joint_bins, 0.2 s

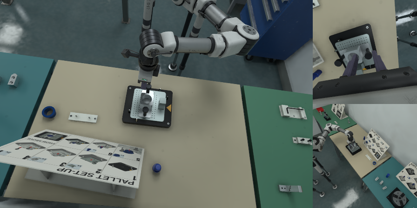R joints -43 94 80 116 82 96 19, 656 -123 141, 0 -3 -100, -100 6 0, 40. Torso joints 622. Base. Camera 1048 -114 777, -42 7 -90, -8 99 11

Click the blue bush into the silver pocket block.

145 126 126 115 129 117 105 93 129 128 128 128
